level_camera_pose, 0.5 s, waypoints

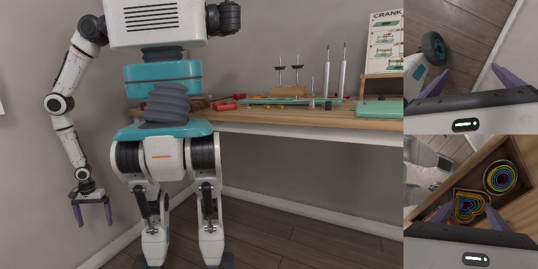R -164 127 1203, 0 100 0, -17 0 99, 89. L -537 628 888, 0 100 0, -100 0 5, 128. Base. Camera 988, -2 26 97, 100 7 0
R459532551500600500483500599089 L366657472500600500400500505128 B500500500

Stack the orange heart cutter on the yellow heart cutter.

R459533551500600500483500599100
